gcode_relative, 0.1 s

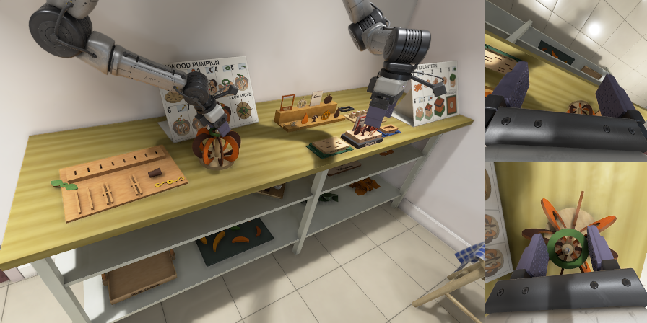R 7 -55 134, 1 50 -87, 100 -4 -1, 55. L 413 164 280, 5 -4 -100, 12 -99 4, 94. Base. Camera 612 -541 555, -57 58 -59, 67 74 7

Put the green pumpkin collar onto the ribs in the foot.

T1 G91 G1 X-0.2 Y0.2 Z-2.2 A0.0 B0.0 C0.0 S50.1
